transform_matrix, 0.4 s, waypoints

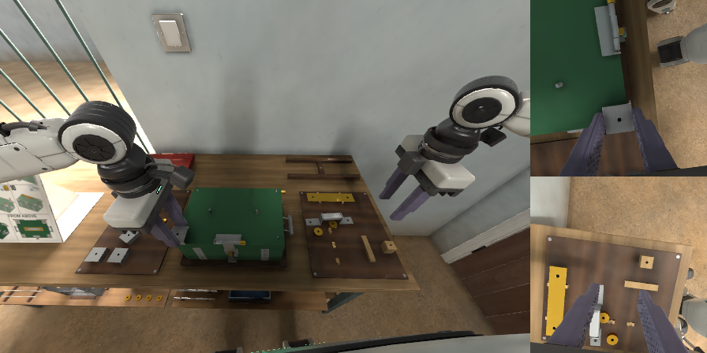R 375 -350 952, 0 0 -100, -99 13 0, 52. L 361 174 943, 0 1 -100, -99 12 0, 37. Base. Head -6 46. Camera 150 -8 1321, 69 -7 -72, -10 -99 0
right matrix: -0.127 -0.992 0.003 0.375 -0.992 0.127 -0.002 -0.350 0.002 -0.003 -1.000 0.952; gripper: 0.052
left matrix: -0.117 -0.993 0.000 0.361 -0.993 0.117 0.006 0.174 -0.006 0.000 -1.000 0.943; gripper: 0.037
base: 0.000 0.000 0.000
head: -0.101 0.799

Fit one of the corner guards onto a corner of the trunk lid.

right matrix: -0.127 -0.992 0.003 0.375 -0.992 0.127 -0.001 -0.350 0.001 -0.004 -1.000 0.952
left matrix: -0.116 -0.993 0.001 0.362 -0.993 0.116 0.002 0.174 -0.002 -0.001 -1.000 0.940; gripper: 0.027
